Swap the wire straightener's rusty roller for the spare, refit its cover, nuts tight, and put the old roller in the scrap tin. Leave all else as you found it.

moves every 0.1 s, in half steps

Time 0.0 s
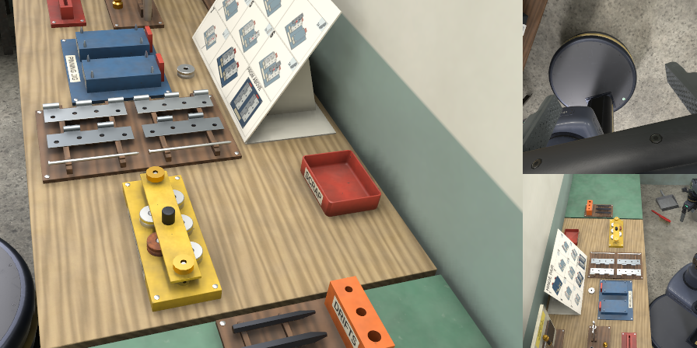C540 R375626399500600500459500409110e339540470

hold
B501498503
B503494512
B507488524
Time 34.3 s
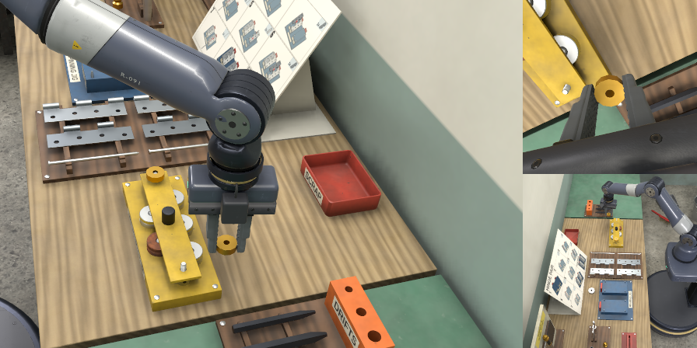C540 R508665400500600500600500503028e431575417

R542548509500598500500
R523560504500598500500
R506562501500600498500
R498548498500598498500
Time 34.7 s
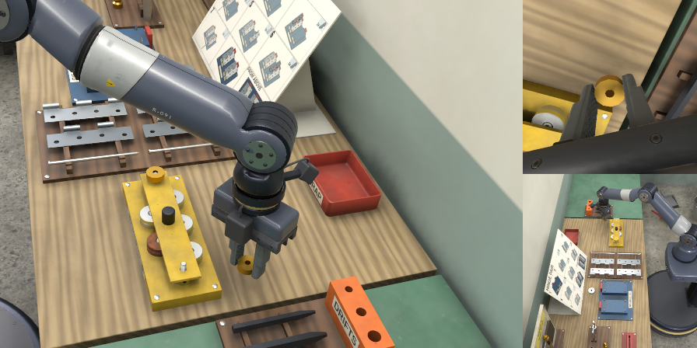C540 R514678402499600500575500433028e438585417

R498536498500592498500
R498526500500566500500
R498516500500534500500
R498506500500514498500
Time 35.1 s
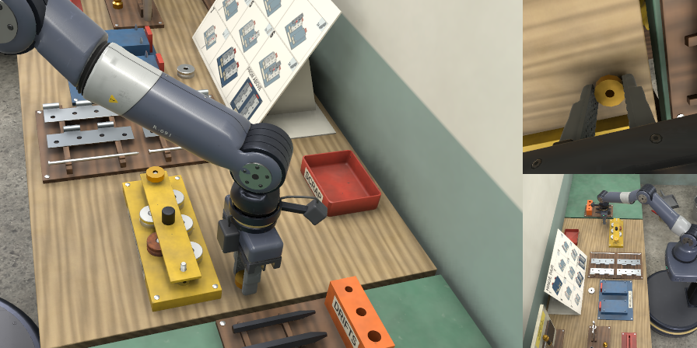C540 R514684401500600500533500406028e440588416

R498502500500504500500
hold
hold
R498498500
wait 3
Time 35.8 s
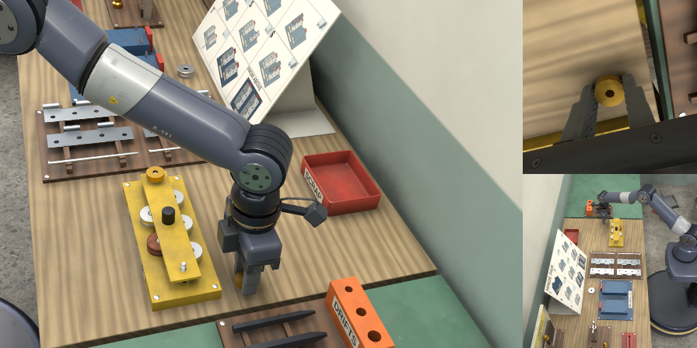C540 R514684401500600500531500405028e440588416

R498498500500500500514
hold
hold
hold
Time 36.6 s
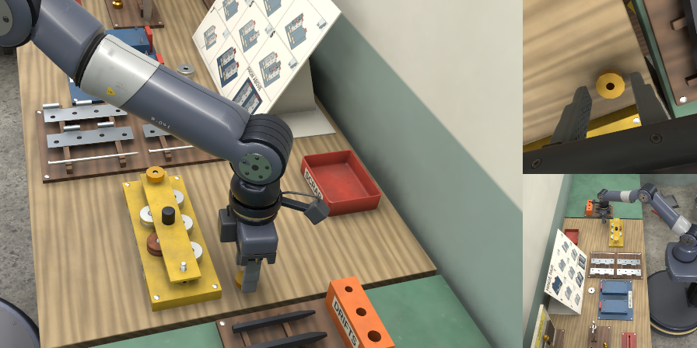C540 R514679402500600500512500401042e439586417

R495424505500586500500
R480428524500596500500
R457444546500600500500
R442466563500600500500
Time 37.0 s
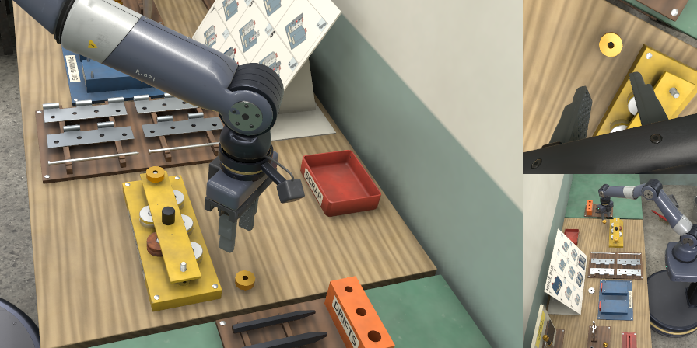C540 R508665409500600500442500418042e432575420

R437488570500598500500
R436498574500600500500
R436498574500600500500
R436498572500598500500
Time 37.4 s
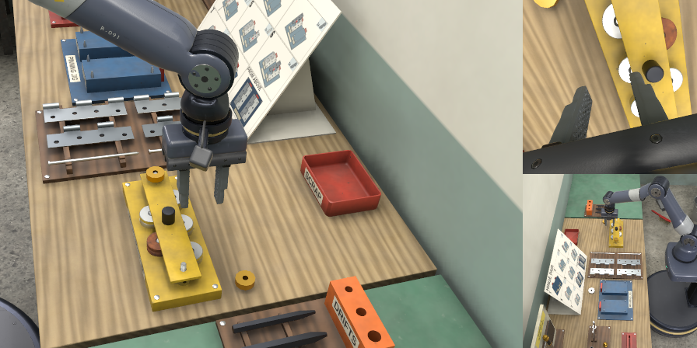C540 R494665425500600499402500480042e423564428

R436498572502600500500
R436498574502600500500
R436500574500600500500
R448512560500600500500
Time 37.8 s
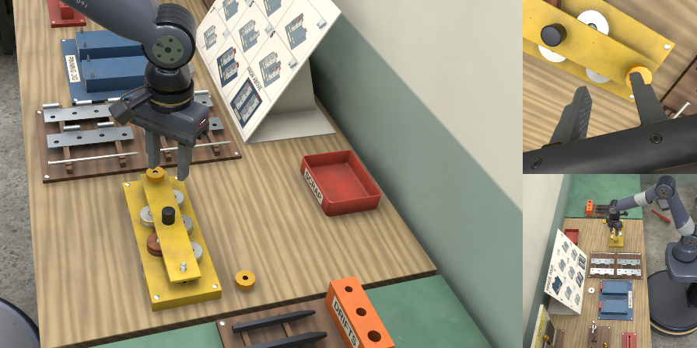C540 R480665441500600500415500553042e414556436

R459524544500598500500
R476534525500570500500
R491536508502530500500
R498526500502510500500
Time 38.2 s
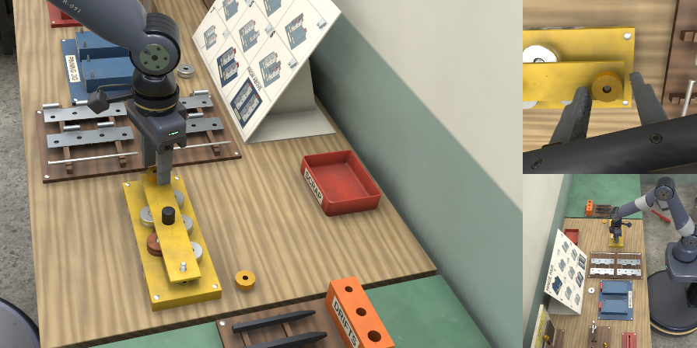C540 R476673445500600500445500583042e414556439

hold
hold
hold
R497498496
R497500494500500500460
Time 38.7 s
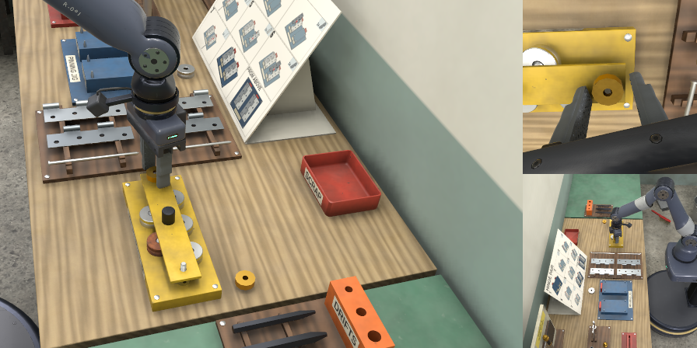C540 R476673445500600500445500584042e414557438

R499500496500500500460
R500498498500500500461
hold
R498498500
hold
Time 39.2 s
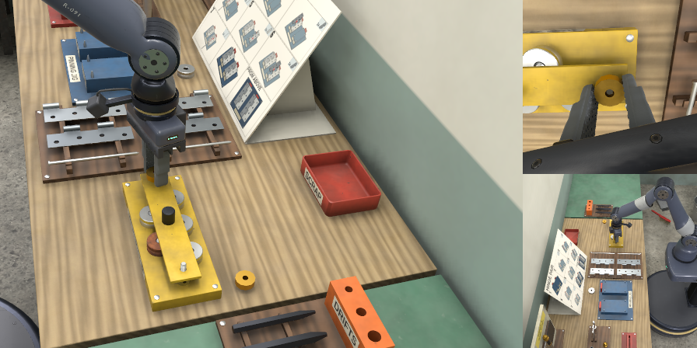C540 R476673445500600500445500584028e414557438

R498498500500492500500
R498498500500452500500
R498498500500410500500
R498498500500392500500
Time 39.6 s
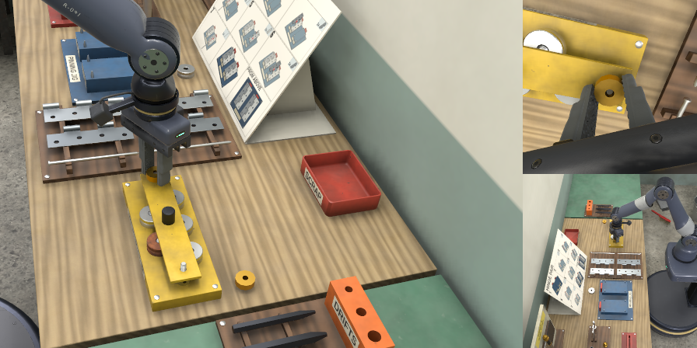C540 R476673445500600500420500560028e414557438

R498498500500386500500
R500498500500388500500
R500498500500386500500
R500498500500386500500
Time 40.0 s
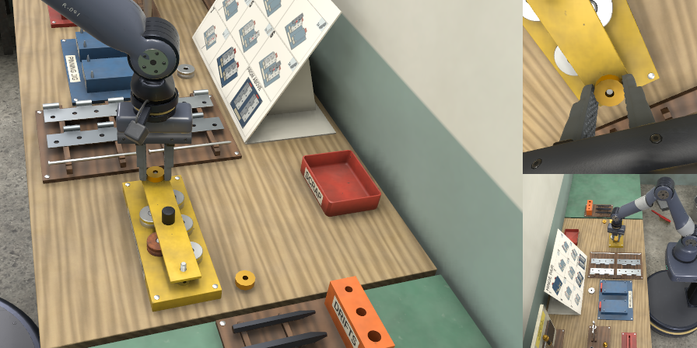C540 R476673445500600500403500477028e414557438

R500498500500390500500
R500498500500388500500
R500498500500386500500
R500498500498386500500
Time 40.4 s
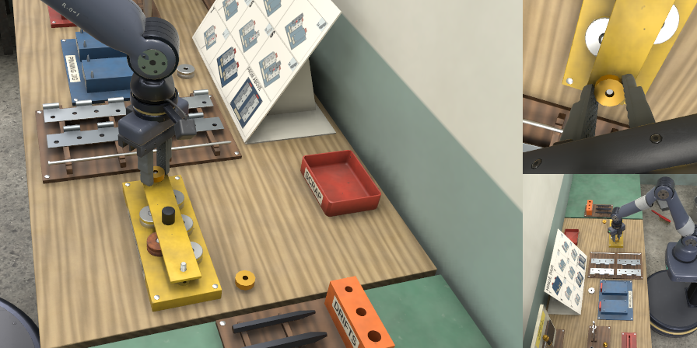C540 R476673445500600500453500412028e414557438

R500498500498388500500
R500498500500386500500
R500498500500386500500
R500498500498388500500
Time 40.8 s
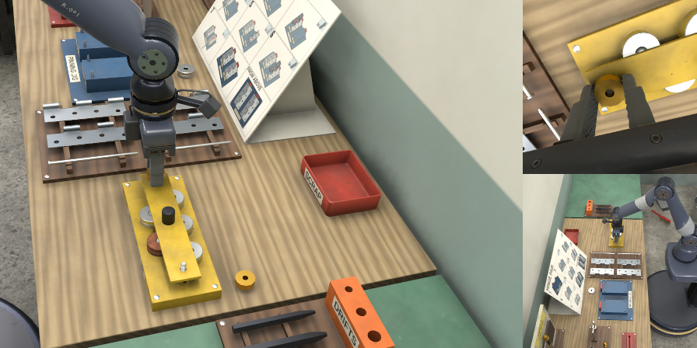C540 R476673444500600500536500407028e414557438

R500498502498388500500
R500498502500388500500
R500498502500386500500
R500498502500386500500
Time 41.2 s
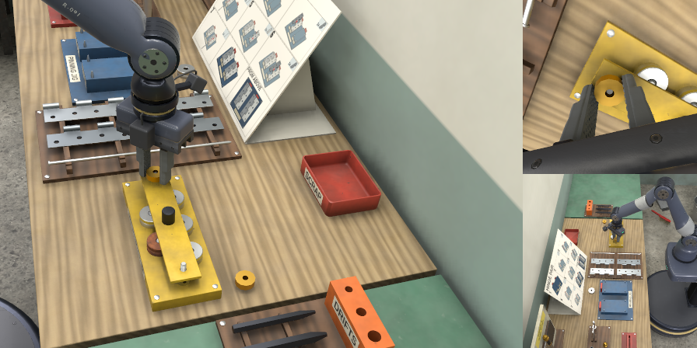C540 R476673444500600500594500467028e414557438

R500498502500388500500
R500498502500386500500
R500498502500388500500
R498498502500388500500
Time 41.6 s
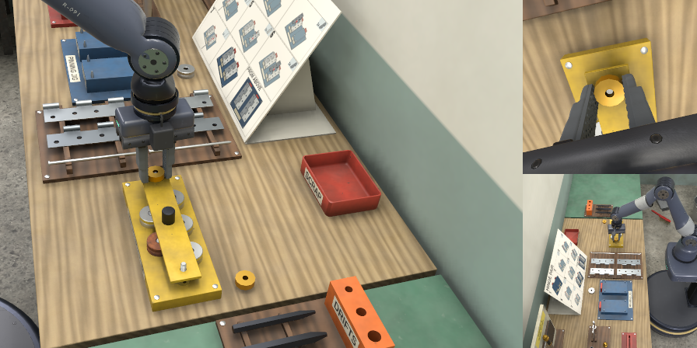C540 R476673444500600500587500550028e414557438

R498498502500388500500
R498498502500388500500
R498498502500394500510
R498498500500436500509
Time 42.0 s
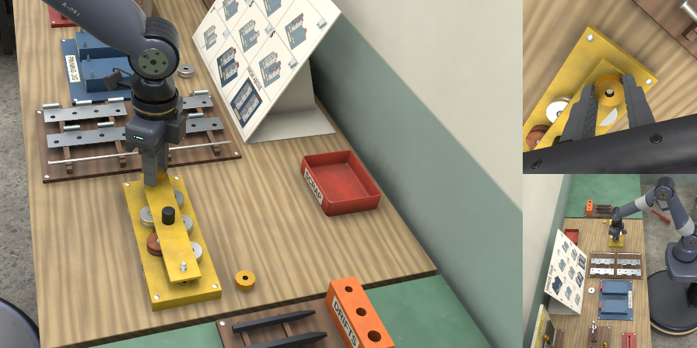C540 R476673445500600500521500598032e414557438

R498498500500478500500
hold
R500500498500508500500
R500500498500552500500
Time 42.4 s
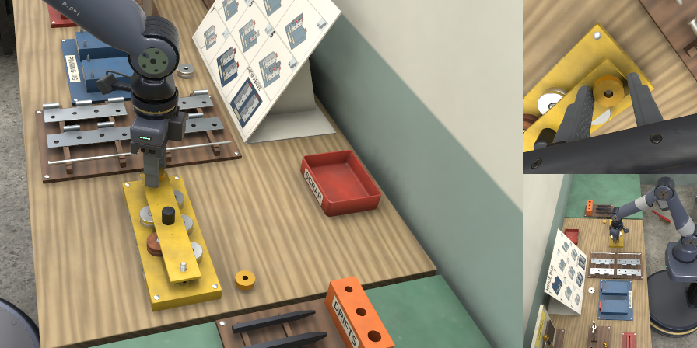C540 R476673445500600500514500599037e414557438

R498498498500596500500
R498498500500612500500
R498500500500616500500
R500500500500616500500
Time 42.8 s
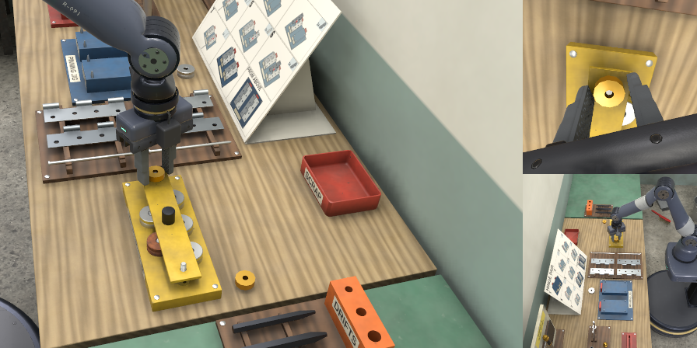C540 R476673445500600500581500559037e414557438

R500498498500618500500
R498498498500618500500
R498498498500616500500
R498500500500616500500
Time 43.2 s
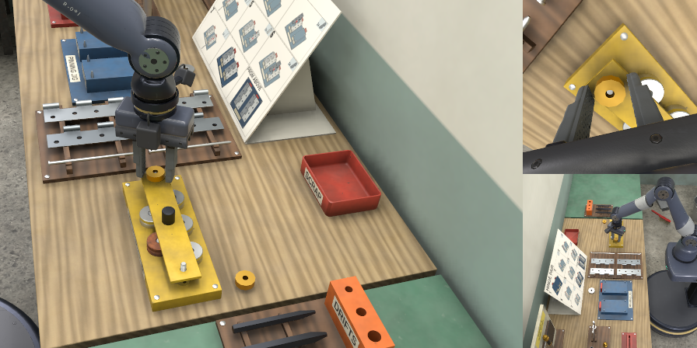C540 R476673445500600500596500473037e414557438

R500500500500618500500
R500500500500620500500
R500498498500618500500
R498498498500618498500
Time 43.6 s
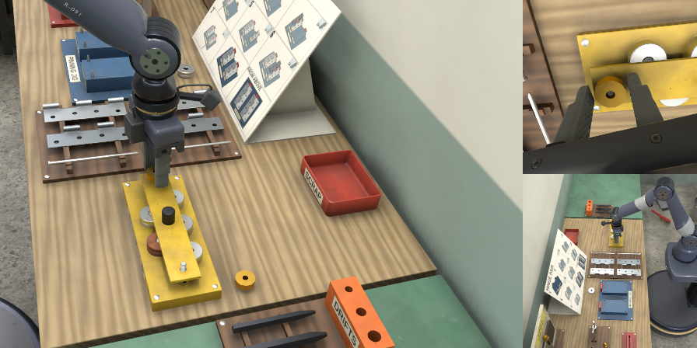C540 R476673445500600500539500408037e414557438

R498498500500618498500
R498498500500618500500
R500500498500618500500
R500500498500620500500
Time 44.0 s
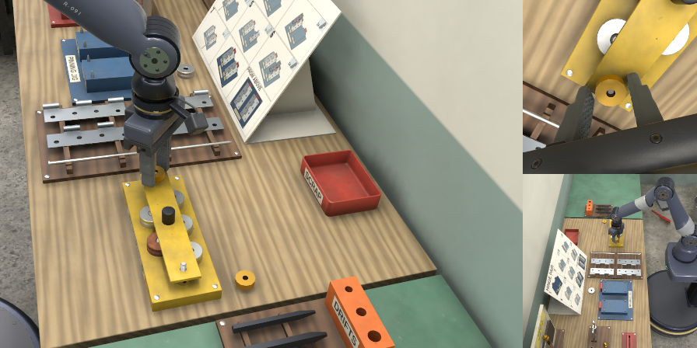C540 R476673445500600500453500412037e414557438

R498498500500620500500
R498498500500618498500
R498500500500618498500
R498500498500618500500
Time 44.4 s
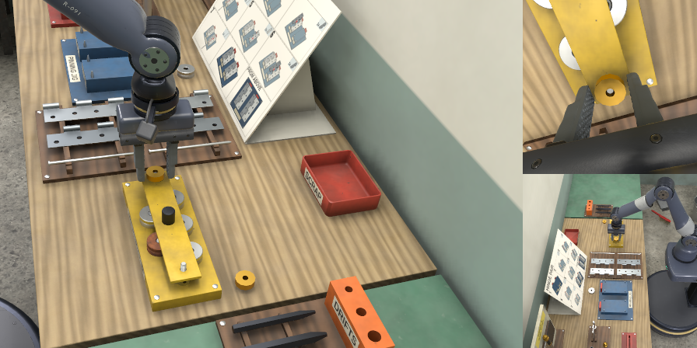C540 R476673445500600500401500483037e414557438

R500498498500618500500
R500498500500618498500
R500498500500618498500
R498500498500618500500
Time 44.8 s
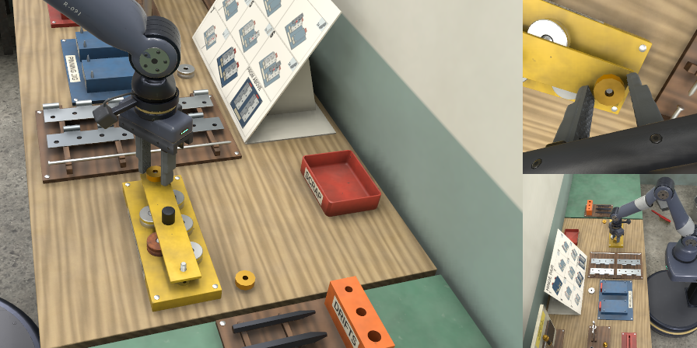C540 R476673445500600500425500566037e414557438

R498500498500612500463
R498498500500570498500
R500498500500524498500
hold
